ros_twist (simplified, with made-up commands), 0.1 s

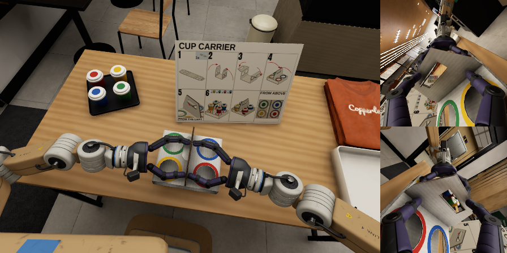R 360 -77 156, 18 97 -13, 60 0 80, 90, tips 0 -53 146, 0 53 147. L 359 -42 156, 20 -97 -13, -60 -1 -80, 91, tips 0 54 146, 0 -54 147. Base. Camera 172 -80 678, 49 6 -87, 18 -98 3

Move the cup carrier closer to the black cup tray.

right_twist: {linear: {x: -0.005, y: 0.002, z: 0.002}, angular: {x: 0.00, y: 0.00, z: 0.00}}
right_gripper: {position: 0.075}
right_thumb: {thumb_x: 0.000, thumb_y: 0.000, thumb_z: 0.000}
right_index: {index_x: 0.000, index_y: 0.000, index_z: 0.000}
left_twist: {linear: {x: -0.005, y: 0.002, z: 0.002}, angular: {x: 0.00, y: 0.00, z: 0.00}}
left_gripper: {position: 0.076}
left_thumb: {thumb_x: 0.000, thumb_y: 0.000, thumb_z: 0.000}
left_index: {index_x: 0.000, index_y: 0.000, index_z: 0.000}
cmd_vel: {linear: {x: 0.004, y: 0.036}, angular: {z: 0.05}}
